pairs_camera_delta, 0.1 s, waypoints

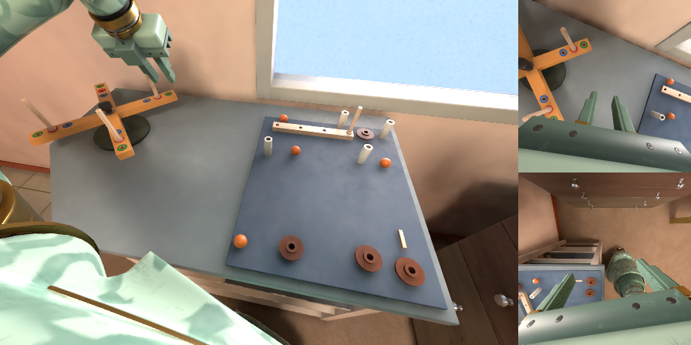R 455 117 132, 0 62 79, 5 79 -61, 110. L -214 -214 451, 5 25 97, 100 2 -6, 27. Base. Head 30 52. Camera 433, 0 -62 -79

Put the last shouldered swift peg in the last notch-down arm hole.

R: position x=+0 y=+0 z=+0 rotation rx=+0.0 ry=+0.0 rz=+0.0 | L: position x=+150 y=+0 z=+15 rotation rx=+2.2 ry=+12.1 rz=+14.2 | base forward=+0 left=+0 turn_left=+0.0 | head pan=-0.5 tilt=+0.0
